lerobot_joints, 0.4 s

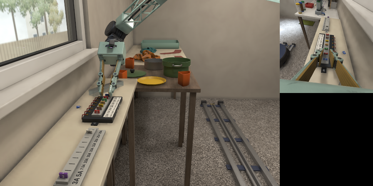R joints 29 70 55 43 84 -133, 947 -245 63, 3 76 -65, 100 -3 0, 28. Torso joints 154. Camera 734 696 376, 7 -94 -33, -100 -7 -1
{"j1.pos": 28.9, "j2.pos": 70.3, "j3.pos": 54.9, "j4.pos": 42.7, "j5.pos": 84.4, "j6.pos": -133.3, "grip.pos": 16, "t1.pos": 153.9}

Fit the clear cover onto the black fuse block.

{"j1.pos": 28.6, "j2.pos": 61.8, "j3.pos": 64.5, "j4.pos": 34.1, "j5.pos": 65.8, "j6.pos": -122.9, "grip.pos": 29, "t1.pos": 154.0}
